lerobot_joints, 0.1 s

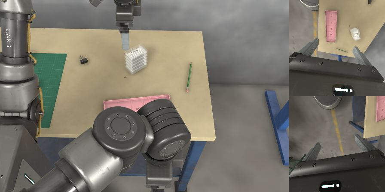R joints 158 -16 -135 75 -22 77 -155, 452 70 399, 0 0 -100, 0 100 0, 110. L joints -1 146 3 97 -80 55 105, 359 525 383, 0 0 -100, 0 100 0, 110. Torso joints 685. Camera 427 -140 1009, -1 56 -83, 100 2 0
{"right_j1.pos": 157.9, "right_j2.pos": -16.0, "right_j3.pos": -135.0, "right_j4.pos": 75.5, "right_j5.pos": -22.2, "right_j6.pos": 76.9, "right_j7.pos": -154.8, "right_grip.pos": 100, "left_j1.pos": -1.4, "left_j2.pos": 145.8, "left_j3.pos": 2.9, "left_j4.pos": 97.1, "left_j5.pos": -80.1, "left_j6.pos": 55.1, "left_j7.pos": 104.6, "left_grip.pos": 100, "t1.pos": 685.0}

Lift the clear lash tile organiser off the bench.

{"right_j1.pos": 157.5, "right_j2.pos": -16.2, "right_j3.pos": -135.0, "right_j4.pos": 75.0, "right_j5.pos": -22.4, "right_j6.pos": 77.4, "right_j7.pos": -154.4, "right_grip.pos": 100, "left_j1.pos": -1.9, "left_j2.pos": 146.0, "left_j3.pos": 2.3, "left_j4.pos": 96.8, "left_j5.pos": -79.9, "left_j6.pos": 55.4, "left_j7.pos": 102.0, "left_grip.pos": 100, "t1.pos": 684.9}
